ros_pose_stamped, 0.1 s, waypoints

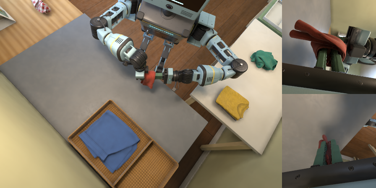R 518 -4 141, -6 22 -97, -95 -30 -1, 11. L 502 52 172, 29 -93 -21, 0 -22 97, 12. Base. Camera 981 25 1041, -37 0 -93, -34 93 14
right_pose: {position: {x: 0.5184, y: -0.0039, z: 0.1408}, orientation: {x: -0.802, y: 0.586, z: 0.090, w: 0.069}}
right_gripper: {position: 0.0113}
left_pose: {position: {x: 0.5021, y: 0.0524, z: 0.1724}, orientation: {x: 0.773, y: 0.092, z: 0.117, w: 0.616}}
left_gripper: {position: 0.0119}
base: {forward: 0.0000, left: 0.0000, turn_left: 0.000}

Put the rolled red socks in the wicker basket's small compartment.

right_pose: {position: {x: 0.5185, y: -0.0043, z: 0.1410}, orientation: {x: -0.803, y: 0.586, z: 0.089, w: 0.068}}
right_gripper: {position: 0.0070}
left_pose: {position: {x: 0.4996, y: 0.0601, z: 0.1748}, orientation: {x: 0.773, y: 0.088, z: 0.119, w: 0.617}}
base: {forward: -0.0003, left: 0.0003, turn_left: 0.000}
